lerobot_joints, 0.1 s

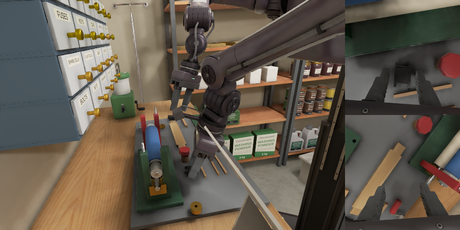R joints 109 35 -122 114 -55 -12 34, 492 -111 146, 33 9 -94, 69 65 31, 53. L joints 84 30 -113 100 -53 -26 -40, 495 77 37, 33 -9 -94, -26 -97 0, 39. Torso joints 843. Base. Camera 596 495 371, -12 -92 -38, -99 16 -7
{"right_j1.pos": 108.6, "right_j2.pos": 35.4, "right_j3.pos": -121.6, "right_j4.pos": 114.4, "right_j5.pos": -55.2, "right_j6.pos": -12.1, "right_j7.pos": 33.8, "right_grip.pos": 48, "left_j1.pos": 83.8, "left_j2.pos": 30.0, "left_j3.pos": -112.7, "left_j4.pos": 100.5, "left_j5.pos": -52.5, "left_j6.pos": -25.7, "left_j7.pos": -39.6, "left_grip.pos": 36, "t1.pos": 843.1, "forward.pos": 0.0, "left.pos": 0.0, "turn_left.pos": 0.0}

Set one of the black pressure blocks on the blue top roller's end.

{"right_j1.pos": 108.6, "right_j2.pos": 35.4, "right_j3.pos": -121.6, "right_j4.pos": 114.4, "right_j5.pos": -55.2, "right_j6.pos": -12.1, "right_j7.pos": 33.7, "right_grip.pos": 48, "left_j1.pos": 83.8, "left_j2.pos": 29.9, "left_j3.pos": -112.7, "left_j4.pos": 100.4, "left_j5.pos": -52.5, "left_j6.pos": -25.7, "left_j7.pos": -39.6, "left_grip.pos": 0, "t1.pos": 843.1, "forward.pos": 0.0, "left.pos": -0.1, "turn_left.pos": 0.0}
